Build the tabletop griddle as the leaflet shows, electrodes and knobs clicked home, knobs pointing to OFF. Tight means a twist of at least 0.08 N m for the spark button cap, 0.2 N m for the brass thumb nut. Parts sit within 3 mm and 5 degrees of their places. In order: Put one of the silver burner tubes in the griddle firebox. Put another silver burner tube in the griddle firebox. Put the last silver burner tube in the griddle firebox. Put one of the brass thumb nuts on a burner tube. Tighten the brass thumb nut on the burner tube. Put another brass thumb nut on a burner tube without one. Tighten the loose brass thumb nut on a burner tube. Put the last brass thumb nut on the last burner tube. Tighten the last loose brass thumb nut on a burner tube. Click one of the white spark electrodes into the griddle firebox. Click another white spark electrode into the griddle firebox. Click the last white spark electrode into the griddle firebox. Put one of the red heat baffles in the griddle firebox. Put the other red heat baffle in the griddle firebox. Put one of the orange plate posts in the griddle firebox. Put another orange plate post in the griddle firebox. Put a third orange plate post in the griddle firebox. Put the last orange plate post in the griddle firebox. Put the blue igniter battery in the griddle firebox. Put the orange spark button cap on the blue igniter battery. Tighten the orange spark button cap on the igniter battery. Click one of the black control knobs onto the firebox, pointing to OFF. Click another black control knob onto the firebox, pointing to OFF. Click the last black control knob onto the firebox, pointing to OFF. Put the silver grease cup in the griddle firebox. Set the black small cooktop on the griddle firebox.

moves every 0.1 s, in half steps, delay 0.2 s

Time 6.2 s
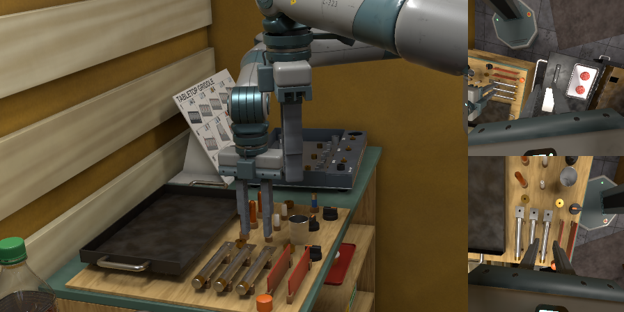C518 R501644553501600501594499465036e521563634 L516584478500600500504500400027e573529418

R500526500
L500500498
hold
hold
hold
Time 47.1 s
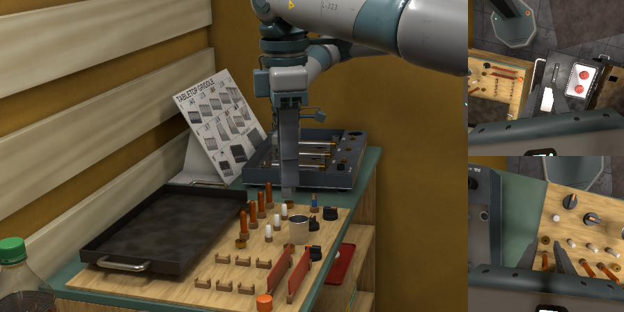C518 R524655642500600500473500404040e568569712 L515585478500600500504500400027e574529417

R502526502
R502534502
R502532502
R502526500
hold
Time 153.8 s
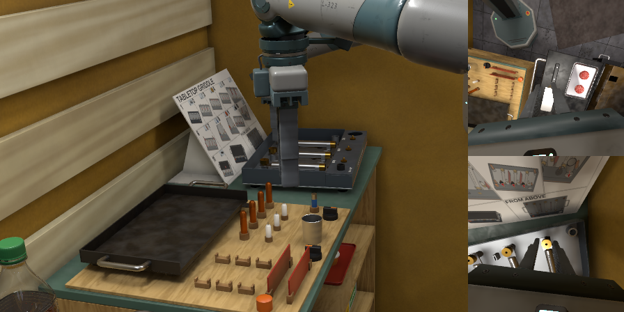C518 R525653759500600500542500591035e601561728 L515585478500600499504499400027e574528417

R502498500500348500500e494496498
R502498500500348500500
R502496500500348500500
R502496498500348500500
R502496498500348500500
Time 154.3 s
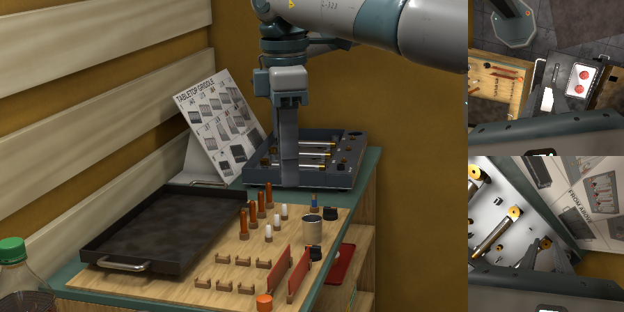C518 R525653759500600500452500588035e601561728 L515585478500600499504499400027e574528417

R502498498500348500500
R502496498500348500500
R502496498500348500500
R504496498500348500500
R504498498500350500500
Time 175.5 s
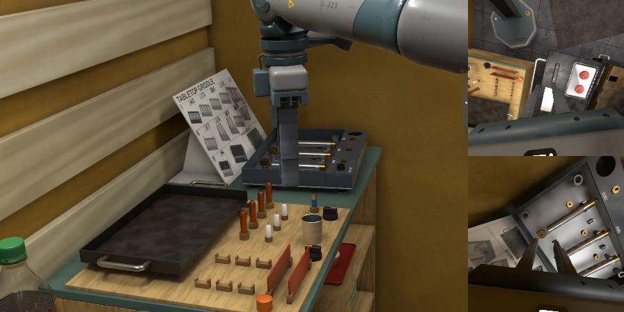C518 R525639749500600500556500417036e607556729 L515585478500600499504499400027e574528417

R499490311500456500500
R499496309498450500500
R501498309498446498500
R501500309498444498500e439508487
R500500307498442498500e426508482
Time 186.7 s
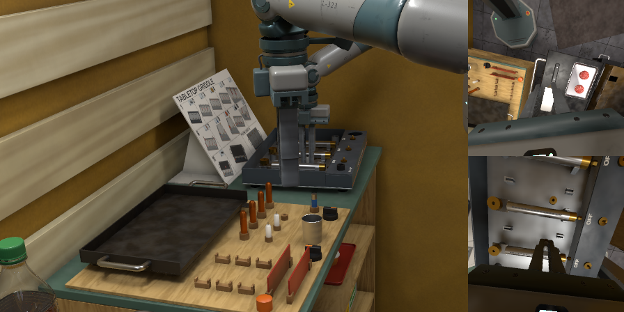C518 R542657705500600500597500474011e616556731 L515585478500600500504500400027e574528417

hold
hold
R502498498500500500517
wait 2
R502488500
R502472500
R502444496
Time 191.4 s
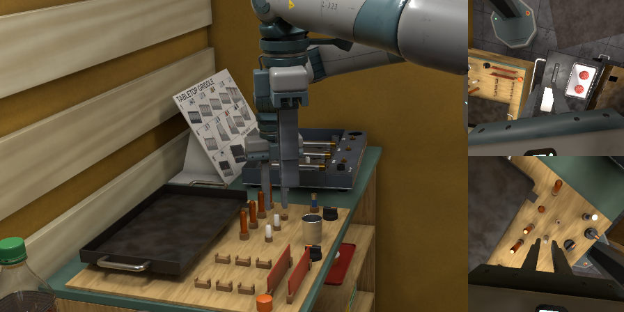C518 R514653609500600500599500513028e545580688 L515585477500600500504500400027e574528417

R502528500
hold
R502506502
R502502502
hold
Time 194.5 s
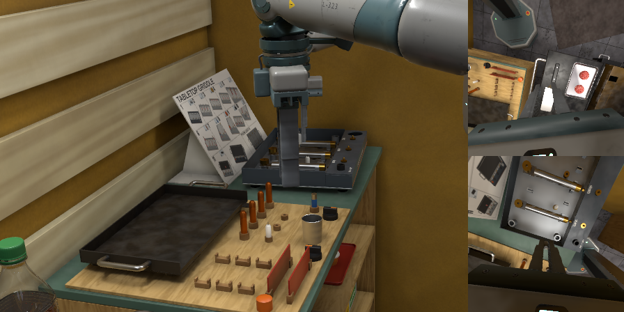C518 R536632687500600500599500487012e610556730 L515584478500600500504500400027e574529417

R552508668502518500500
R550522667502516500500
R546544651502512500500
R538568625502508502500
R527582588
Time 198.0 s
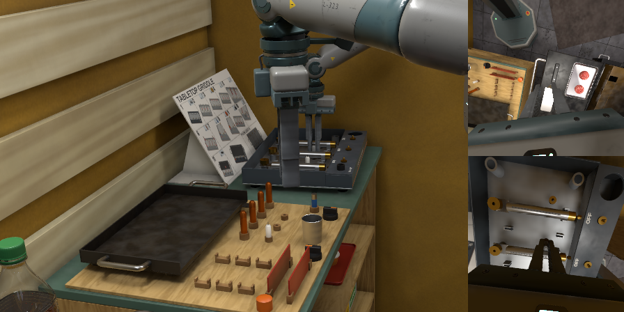C518 R549657732500600501596501473012e626552731 L515585477500600500504500400027e574529418

R502500500
hold
hold
hold
hold
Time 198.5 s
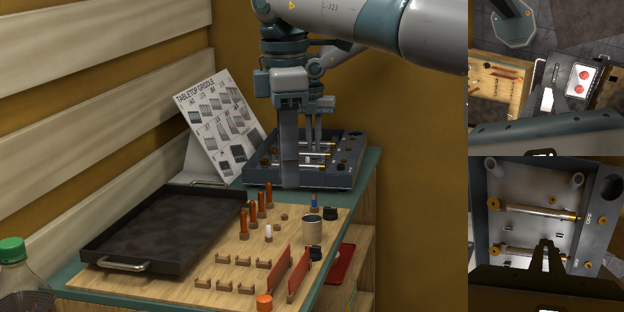C518 R549657732500600500596500473012e626552731 L515585478500600500504500400027e574529418

hold
R502496498
R502492498
hold
hold
hold
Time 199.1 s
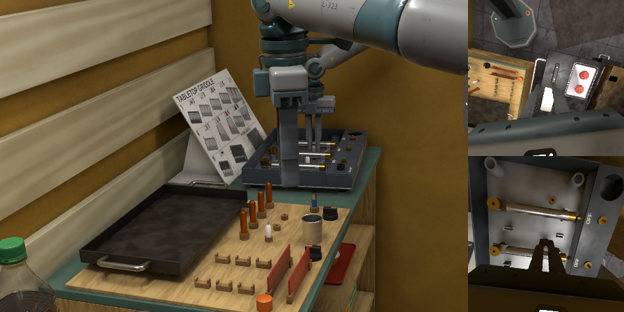C518 R549657732500600500596500473012e626552731 L515585478500600499504499400027e574529418

hold
R502496498
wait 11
R502498498500500500516
hold
hold
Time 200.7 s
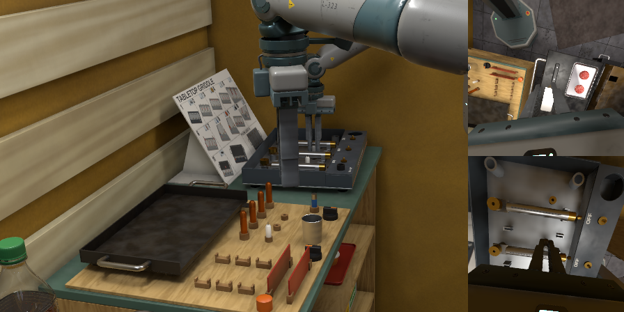C518 R549657732500600500596500473012e626552731 L515585478500600499504499400027e574529418

hold
R502496498
R502484498
R502466498
R501436492
R499410482
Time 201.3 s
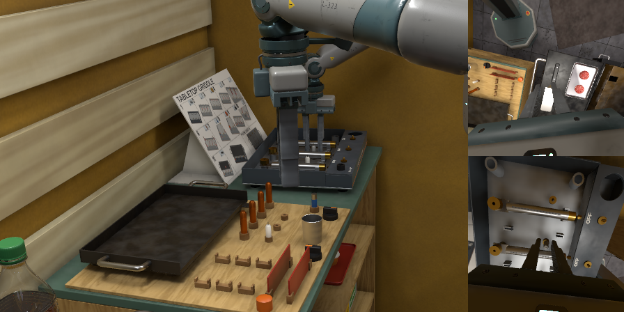C518 R549655732500600500596500473028e627552731 L515585478500600499504499400027e574529418

R488398445500496500500
R474402404500492500500
R463424365500482500500
R457450341500472500500
R454474329500456498500
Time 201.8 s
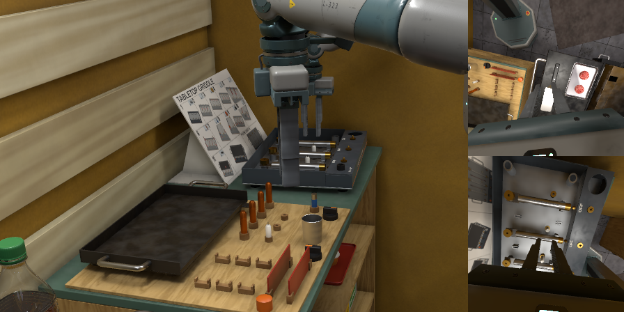C518 R546638720499600500597501477028e628550731 L515584478500600499504499400027e574529418

R452488325500442498500
R452494323498432500500
R452496323498428500500e366548475
R452496323498424500500e359550465
R452496323500424500500e346546452
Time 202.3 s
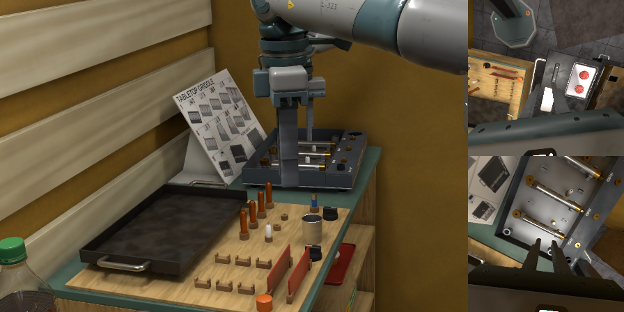C518 R536635685500600500599500514028e608558730 L515585478500600499504499400027e574529418

R452498323500424500500e341548439
R451498321500424500500e338542427
R453498321500424500500
R452498323500424500500
R452498323498424500500
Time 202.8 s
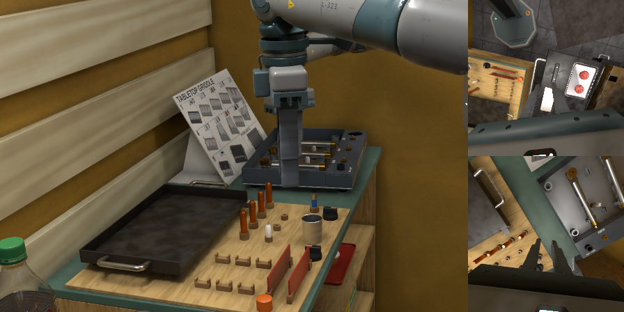C518 R525635650500600501578500562028e577567718 L515585478500600499504499400027e574529418

R452498323498426500500
R454502325498434500500e365522366
R454506327500444502500
R459516341500458502500
R463528361498472502500
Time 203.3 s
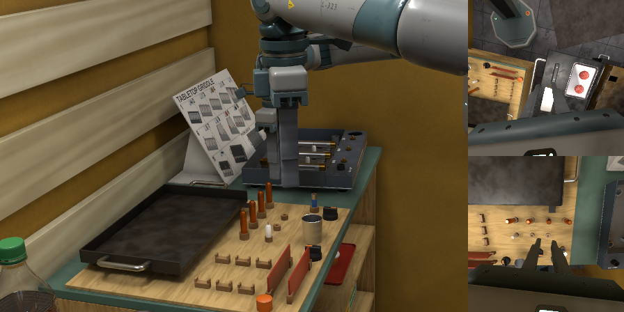C518 R515636616501600500540499592028e548573693 L515585477500600499504499400027e574529417

R471542394498484500500
R480550425498492500500
R491548459
R496538480
R500524496
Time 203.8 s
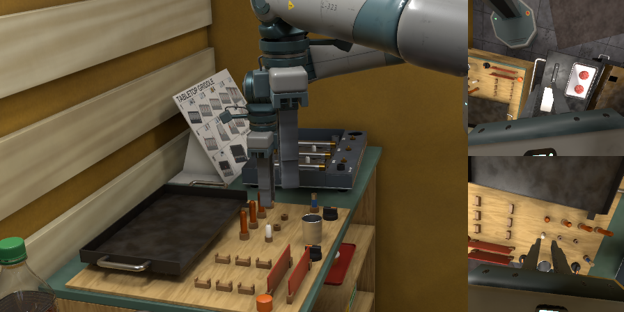C518 R509643594501600501527499596028e536579674 L515585477500600500504500400027e574529417

hold
hold
hold
hold
hold
hold
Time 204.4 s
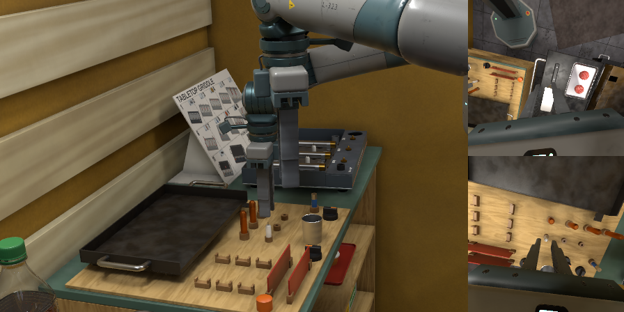C518 R508647594500600500527500596028e536580674 L515585477500600500504500400027e574529417

R504500504
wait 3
R502498502
hold
hold
R502506502
R502516502
R502534502
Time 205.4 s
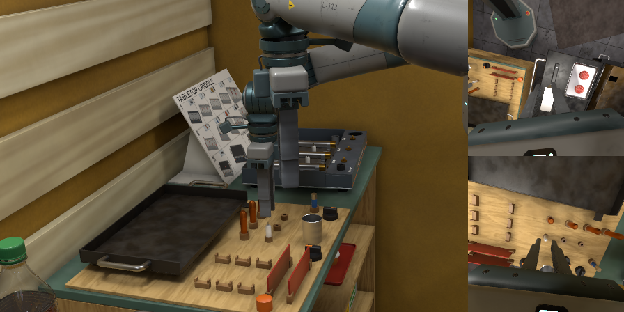C518 R509647594500600500527500596028e536581674 L515585477500600500504500400027e574529417

R502550500
R502556500
R502552500
R502540502
R502528502
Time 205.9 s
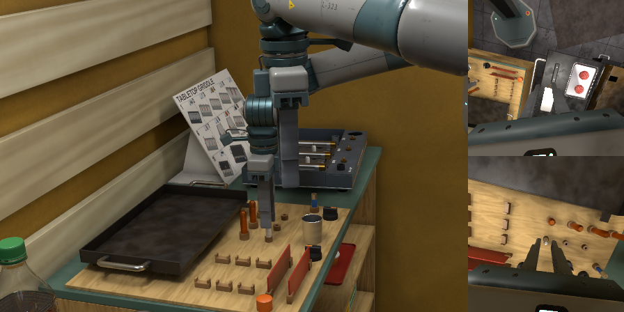C518 R509656594501600500527500596028e537585674 L515585477500600500504500400027e574529417

hold
hold
hold
hold
R502498502500500502472
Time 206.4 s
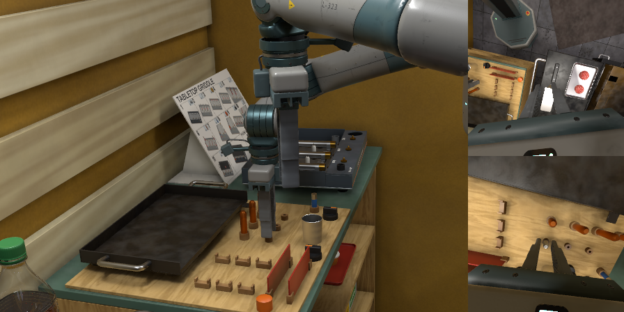C518 R509660594500600500527500596028e538587673 L515585477500600500504500400027e574529417

hold
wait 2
R502496500
R502486500
R502468500e492480501
R502436502e488462503
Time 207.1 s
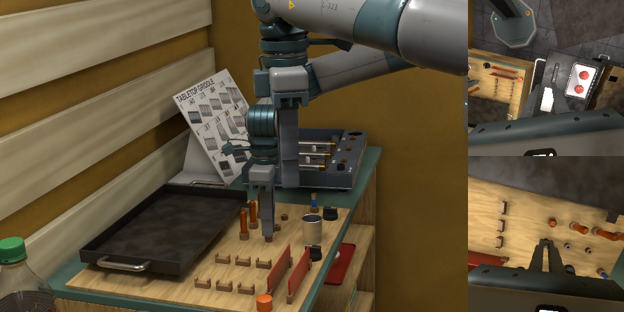C518 R509659594500600500527500596012e538587674 L515585477500600500504500400027e574529417

R503406508
R511380533
R521372564500498498500
R533392606500492498500
R541420637500486498500
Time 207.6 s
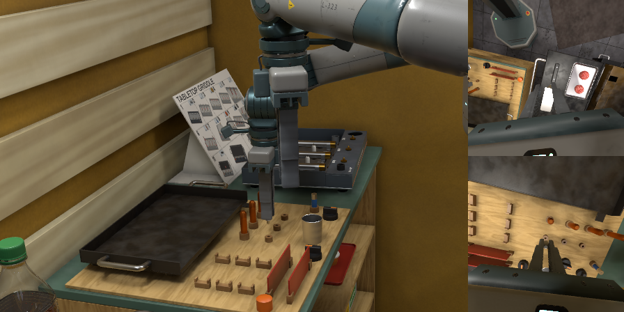C518 R509647595499600500527500596012e537580675 L515585477500600500504500400027e574529417

R547452659500478498500
R552474670502468498500
R552488674502458498500e627466630
R554496674502450500500
R554498672502444500500
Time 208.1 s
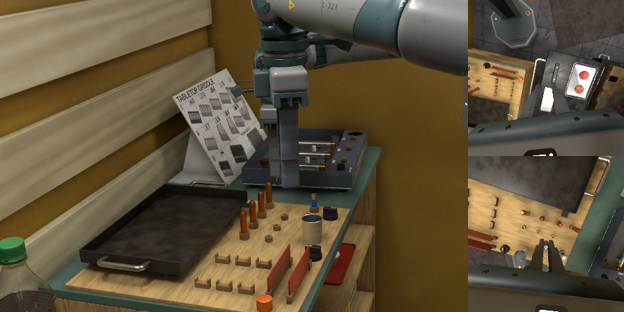C518 R517631624500600500514500599012e556569703 L515585478500600500504500400027e574529417

R552498672500440500500
R552498672500438500500
R552498672500438500500
R552498672502438500500
R552498670502438500500
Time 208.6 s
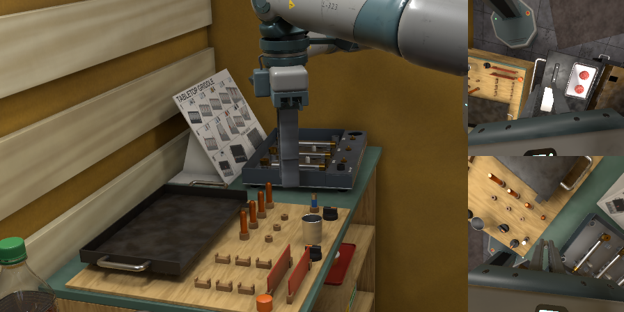C518 R526631655500600500479500598012e581564720 L515585478500600500504500400027e574529417

R552498670502438500500
R552498672502438500500
R554498672502438500500
R554496672502438500500
R552496672502438500500
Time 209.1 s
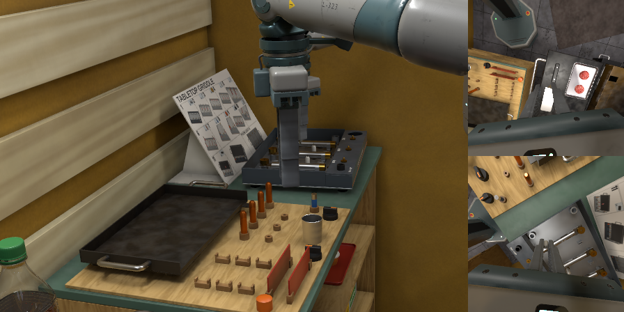C518 R536631689500600499441500580012e611556730 L515585478500600500504500400027e574529417

R552496670502438500500e583478503
R552498670502442500500
R552504670502448502500
R554518666502458500500
R551534660502466500500
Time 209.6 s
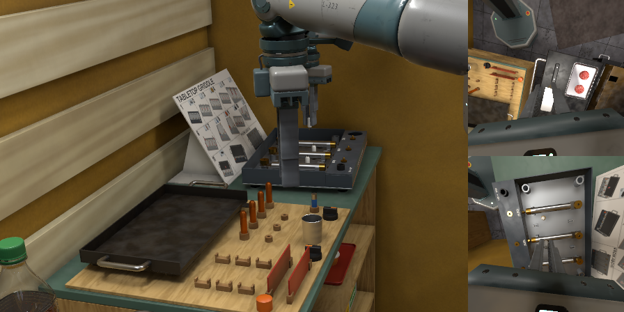C518 R547631727500600499411500546012e633550731 L515585478500600500504500400027e574529418

R543556637502476500500
R533576610
R522584570
R513582537
R505564514502498502500
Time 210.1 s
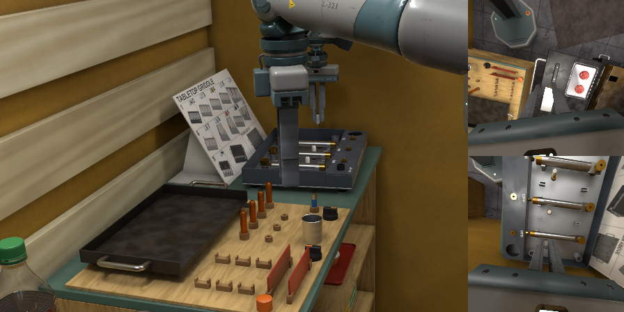C518 R556641755500600499404500528012e633549731 L515585478500600500504500400027e574529418

R504546504
hold
R502510498
hold
hold
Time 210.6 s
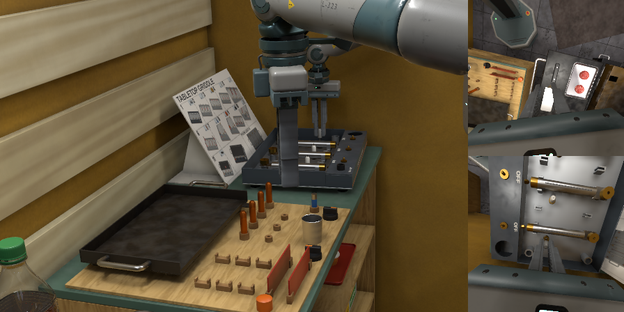C518 R557652759500600500404500527012e631550731 L515585478500600500504500400027e574529418

hold
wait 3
R502496496
R502496494
hold
hold
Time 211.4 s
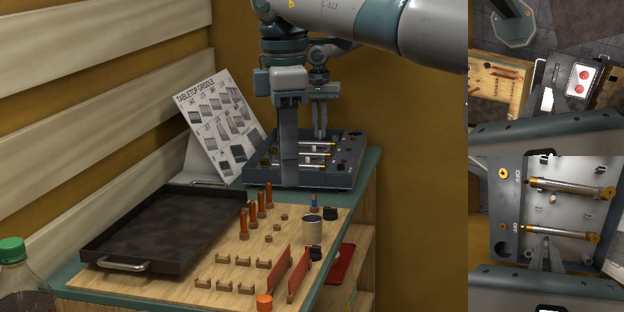C518 R557652758499600500404500527012e631551731 L515585478500600499504499400027e574529418

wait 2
R502502498
R502506498
R502510498
R502512500
R502512500
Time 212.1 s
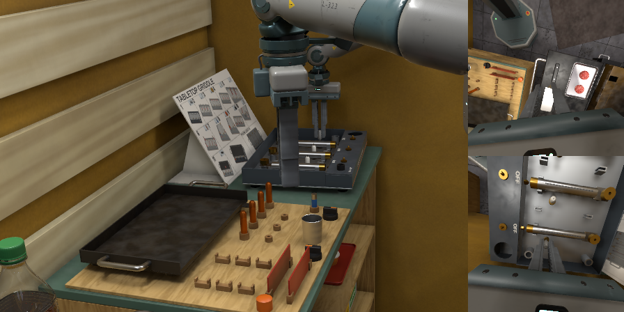C518 R557653758499600500404500527012e630551731 L515585478500600499504499400027e574529418

R502512498
R502512498
R502512498
R502512498
R502512498
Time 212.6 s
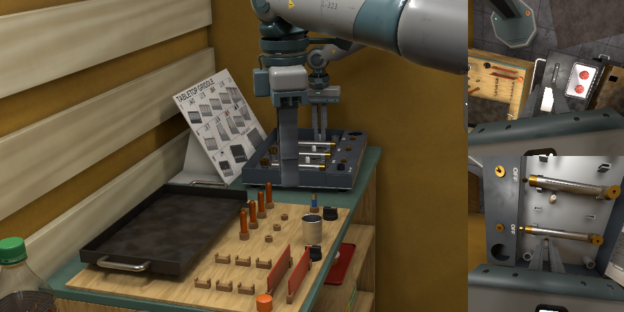C518 R557656758499600500404500527012e629551731 L515585478500600499504499400027e574529418

R502516498
R502520498
R502524498
R500500502500500500500
R502500500
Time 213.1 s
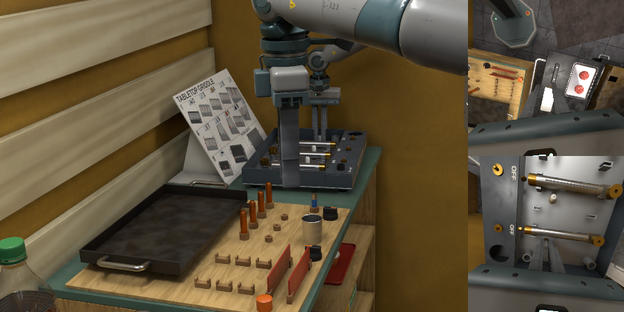C518 R557657758499600500404499528012e628552731 L515585477500600500504500400027e574529418

hold
hold
hold
hold
R502500498
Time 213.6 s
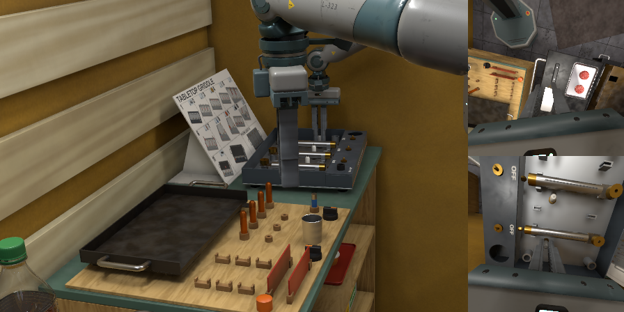C518 R557657758499600500404499528012e629551731 L515585478500600500504500400027e574529418

R502496498
R502494498
R504492498
R504492498500500500500
hold
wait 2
